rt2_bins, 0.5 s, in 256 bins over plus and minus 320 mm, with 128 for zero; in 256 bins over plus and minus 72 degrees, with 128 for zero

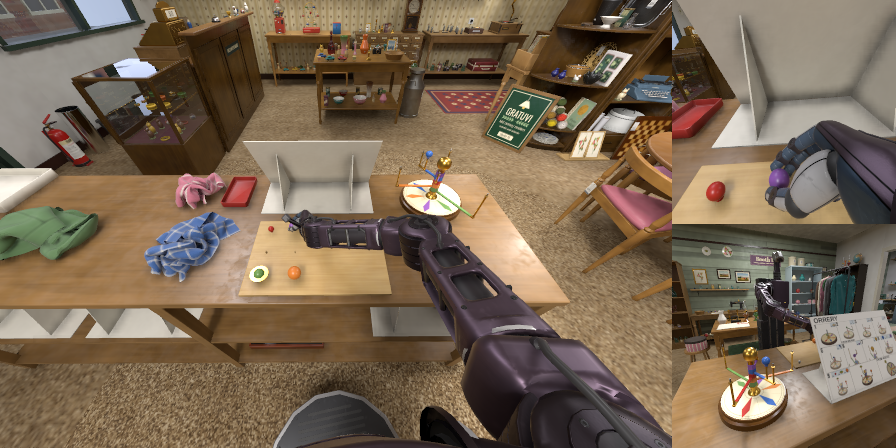R 650 40 42, 34 62 -70, 88 -47 0, 14, tips 12 24 104, 20 50 106, 5 52 105, -8 33 49, -18 34 44. Base. Head -10 47. Camera 130 -15 588, 67 -12 -73, -17 -98 0

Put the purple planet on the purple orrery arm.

0 128 89 142 128 128 107 255 128 128 128 128 128 128 128 128 128 128 128 127 128 128 127 128 128 128 128 128
